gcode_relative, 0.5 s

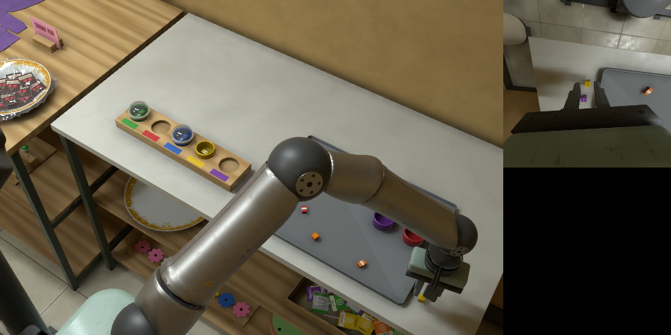R 488 -361 53, 0 0 -100, -19 98 0, 25. Base. Camera -213 -367 1181, 54 34 -77, 55 -84 1

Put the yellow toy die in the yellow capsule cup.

G91 G1 X-0.1 Y0.4 Z-27.7 A0.0 B0.0 C0.8 S25.0
